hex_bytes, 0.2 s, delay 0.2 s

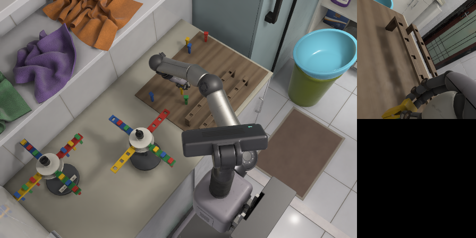R -39 1388 915, 0 100 -1, 99 0 -17, 11, tips 13 29 104, 20 53 105, 5 52 105, -8 34 50. Base. Camera 2282, -3 88 47, 100 4 0

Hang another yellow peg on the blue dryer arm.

7656347147FD7FF45AFFF8008008008008008008008008008008077F4800800800
